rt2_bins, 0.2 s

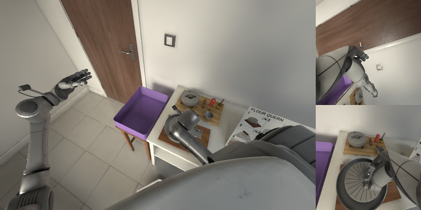R 406 -321 145, 23 24 -94, 21 -96 -19, 22, tips 14 24 134, 16 78 135, 7 47 74, -11 43 68. L 675 96 445, 0 -98 17, -96 5 29, 104, tips 9 10 133, 25 -112 135, 7 -113 135, -11 -113 131. Camera 122 -31 814, 56 -25 -79, -41 -91 0

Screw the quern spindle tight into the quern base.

0 129 127 131 139 150 195 202 128 128 128 128 128 128 128 128 129 128 128 129 128 128 128 128 128 128 0 128 128 128 128 128 128 128 128 128 128 128 128
